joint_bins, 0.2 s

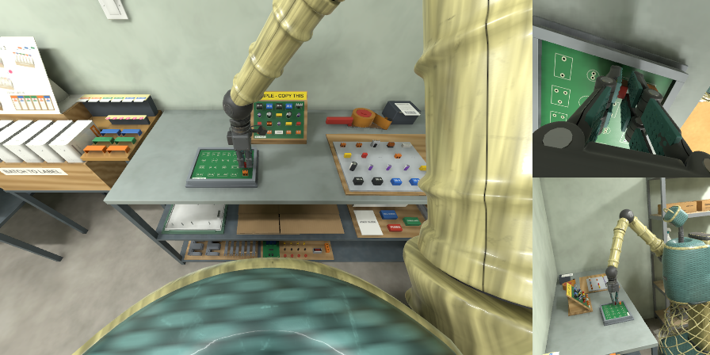R joints 142 -1 30 111 -29 -39 143, 640 35 55, -1 -1 -100, -100 7 1, 11. Torso joints 509. Base. Camera 128 -6 554, 65 -5 -76, -7 -100 0

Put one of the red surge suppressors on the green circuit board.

127 128 128 128 128 129 128 1 128 128 128 128
